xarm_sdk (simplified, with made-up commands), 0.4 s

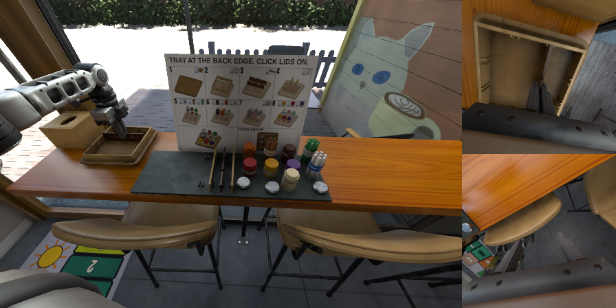R 422 -416 184, 0 0 -100, 0 -100 0, 70. L 482 550 38, 0 0 -100, 97 25 0, 4. Base. Head 17 43. Camera 119 25 407, 70 22 -68, 29 -96 0
right.set_servo_cartesian([421.6, -416.0, 183.8, -180.0, 0.1, -0.1])
right.set_gripper_position(543)
left.set_servo_cartesian([482.2, 550.4, 38.0, -179.9, -0.1, 104.7])
left.set_gripper_position(29)
base.move(0.0, 0.0, 0.0)
head.move(17.1, 43.0)

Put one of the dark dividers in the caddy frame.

right.set_servo_cartesian([421.5, -416.1, 183.8, -180.0, 0.1, -0.1])
left.set_servo_cartesian([482.2, 550.4, 38.0, -180.0, -0.2, 104.6])
left.set_gripper_position(137)
head.move(17.0, 43.0)
